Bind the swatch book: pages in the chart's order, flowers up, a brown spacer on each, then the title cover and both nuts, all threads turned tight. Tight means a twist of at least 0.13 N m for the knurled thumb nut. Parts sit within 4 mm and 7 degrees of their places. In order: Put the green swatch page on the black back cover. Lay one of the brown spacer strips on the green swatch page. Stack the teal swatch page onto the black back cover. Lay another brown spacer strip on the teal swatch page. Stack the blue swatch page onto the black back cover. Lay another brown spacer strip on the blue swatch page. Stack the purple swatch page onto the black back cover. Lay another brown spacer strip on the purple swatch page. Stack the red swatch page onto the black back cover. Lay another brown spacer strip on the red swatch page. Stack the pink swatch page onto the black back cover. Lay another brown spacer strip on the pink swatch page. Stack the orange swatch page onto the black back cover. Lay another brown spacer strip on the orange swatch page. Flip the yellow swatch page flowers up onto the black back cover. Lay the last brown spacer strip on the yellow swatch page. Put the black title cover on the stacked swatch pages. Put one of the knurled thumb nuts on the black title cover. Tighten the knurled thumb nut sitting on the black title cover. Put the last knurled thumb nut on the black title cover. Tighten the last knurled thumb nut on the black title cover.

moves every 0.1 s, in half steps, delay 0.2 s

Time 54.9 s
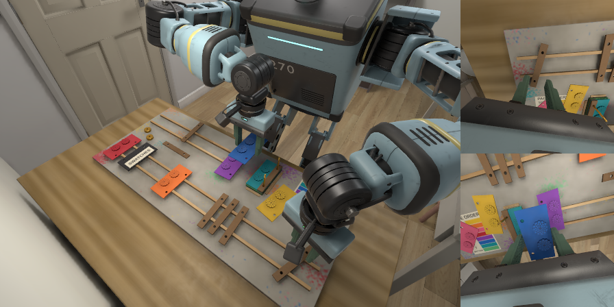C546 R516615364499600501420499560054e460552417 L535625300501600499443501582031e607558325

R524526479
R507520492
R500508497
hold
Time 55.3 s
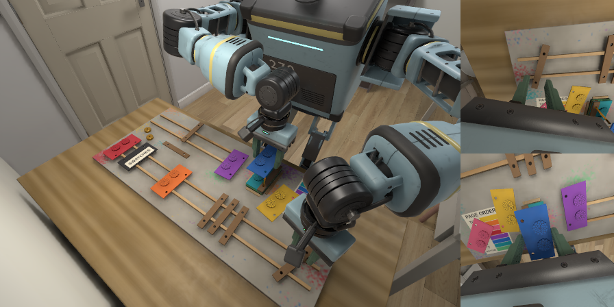C546 R523619358499600500420499560054e468556411 L535625300501600499443501582031e607558325

hold
hold
R500504500
R500508500503500500500
R500510500
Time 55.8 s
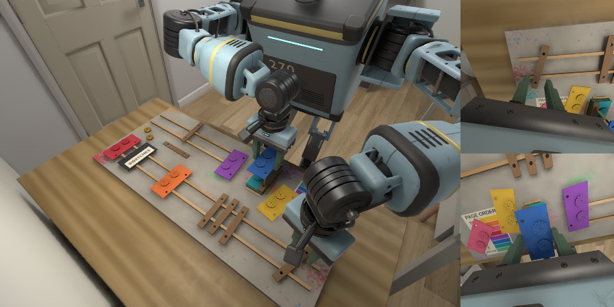C546 R523620358499600500420499560054e468556411 L535625300501600499443501582031e607558325

R500508500
R498508501
R498512501
R500500500500500500500
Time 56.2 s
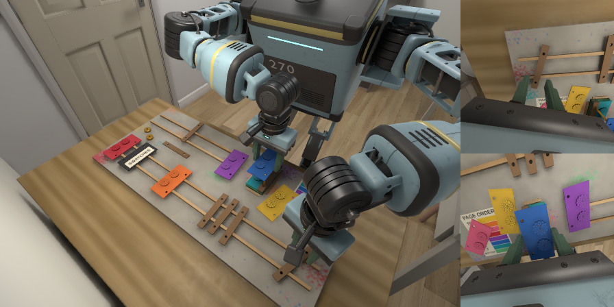C546 R523621358499600501420499559054e468557411 L535625300501600499443501582031e607558325

hold
hold
hold
hold
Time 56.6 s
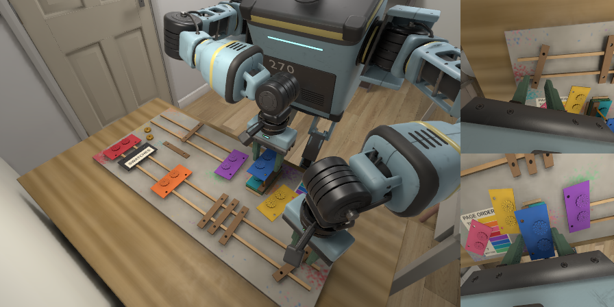C546 R523621358499600501420499559054e468557411 L535625300501600499443501582031e607558325

hold
R492486506
R482474513
R463476528
R447486539
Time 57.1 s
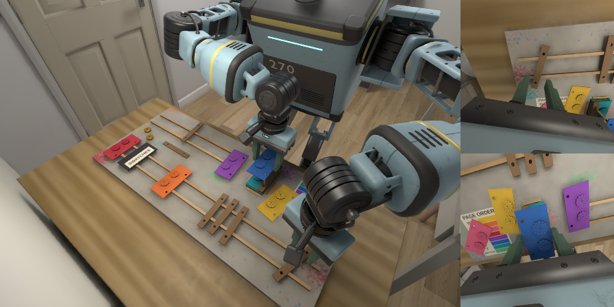C546 R522619359499600500420499559054e466555412 L535625300501600499443501582031e607558325

R452496536
R466504525
R485506514
R495504504
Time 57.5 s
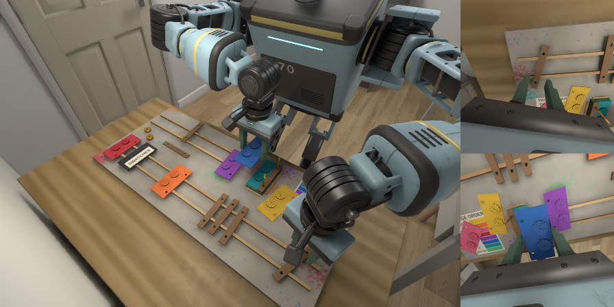C546 R513616365499600500420500560054e458554418 L534625300501600499443501582031e607558325

hold
R500500500
hold
hold
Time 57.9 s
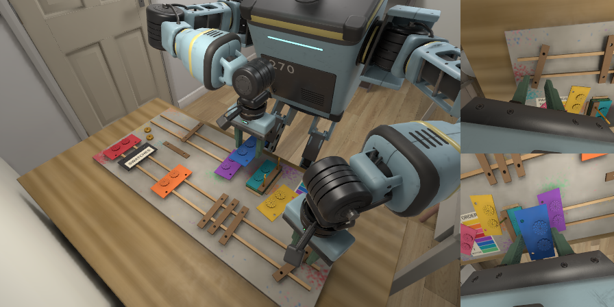C546 R511617367499600501420499560054e456554420 L535625300501600499443501582031e607558325

hold
R511500492
R526500481
R544500469
R555502464
R544508469
